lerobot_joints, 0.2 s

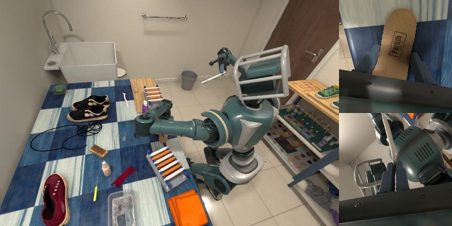R joints 87 46 -61 94 -13 95 -130, 332 -115 1124, -69 68 -23, -14 -44 -89, 5. L joints 98 63 -116 121 89 -86 -157, 330 295 761, -21 14 -97, 55 83 0, 61. Torso joints 267. Base. Camera -219 695 1594, 57 -45 -69, -54 -84 10
{"right_j1.pos": 86.8, "right_j2.pos": 45.9, "right_j3.pos": -61.3, "right_j4.pos": 93.6, "right_j5.pos": -13.4, "right_j6.pos": 94.6, "right_j7.pos": -129.7, "right_grip.pos": 4, "left_j1.pos": 98.3, "left_j2.pos": 62.9, "left_j3.pos": -116.1, "left_j4.pos": 121.0, "left_j5.pos": 89.4, "left_j6.pos": -85.6, "left_j7.pos": -156.6, "left_grip.pos": 55, "t1.pos": 267.3, "forward.pos": 0.0, "left.pos": 0.0, "turn_left.pos": 0.0}

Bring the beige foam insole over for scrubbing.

{"right_j1.pos": 86.8, "right_j2.pos": 45.9, "right_j3.pos": -61.3, "right_j4.pos": 93.6, "right_j5.pos": -13.3, "right_j6.pos": 94.6, "right_j7.pos": -129.7, "right_grip.pos": 0, "left_j1.pos": 98.2, "left_j2.pos": 62.8, "left_j3.pos": -116.1, "left_j4.pos": 120.8, "left_j5.pos": 89.3, "left_j6.pos": -85.5, "left_j7.pos": -156.6, "left_grip.pos": 50, "t1.pos": 267.3, "forward.pos": 0.1, "left.pos": 0.0, "turn_left.pos": 0.0}
